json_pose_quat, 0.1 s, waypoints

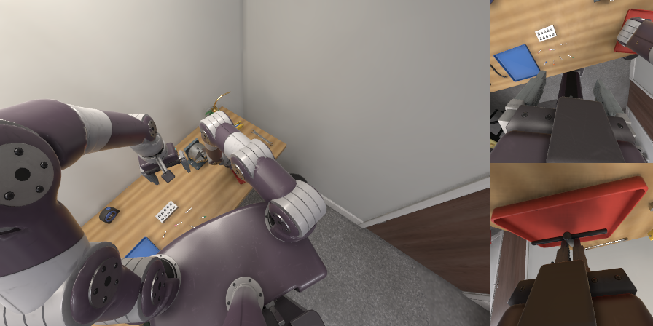R 458 -227 53, 5 -64 -77, 100 9 -1, 11. L 342 78 385, 0 0 -100, 0 -100 0, 94. Camera 3 -28 931, 44 -20 -87, -42 -91 0
{"right": {"position": [0.458, -0.227, 0.053], "rotation": [0.248, 0.632, 0.696, -0.233], "gripper": 0.011}, "left": {"position": [0.342, 0.078, 0.385], "rotation": [0.000, -1.000, 0.000, 0.001], "gripper": 0.094}}

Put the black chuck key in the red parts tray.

{"right": {"position": [0.459, -0.225, 0.052], "rotation": [0.251, 0.631, 0.696, -0.232], "gripper": 0.000}, "left": {"position": [0.342, 0.077, 0.385]}}
